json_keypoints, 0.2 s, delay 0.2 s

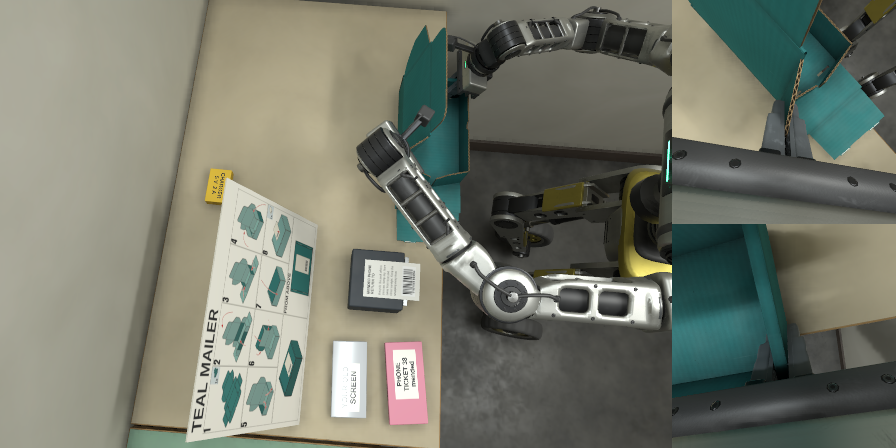R 452 -234 26, 35 6 -94, 17 -98 0, 9. L 526 20 165, -24 -44 -86, -72 68 -15, 2. Base. Camera 581 426 1011, 5 -27 -96, -97 -23 1
{"right": {"points": [410.4, -241.5, 138.1, 449.4, -220.0, 25.7, 454.5, -248.6, 25.8]}, "left": {"points": [555.2, 72.8, 268.2, 518.1, 27.2, 162.9, 534.0, 12.1, 166.3]}, "base": [0.0, 0.0, 0.000]}

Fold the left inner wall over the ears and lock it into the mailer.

{"right": {"points": [410.8, -242.0, 132.7, 448.6, -221.9, 19.8, 453.4, -248.0, 19.9]}, "left": {"points": [549.6, 95.1, 259.7, 521.3, 31.9, 161.2, 539.6, 23.5, 163.4]}, "base": [-0.1, -0.1, 0.000]}
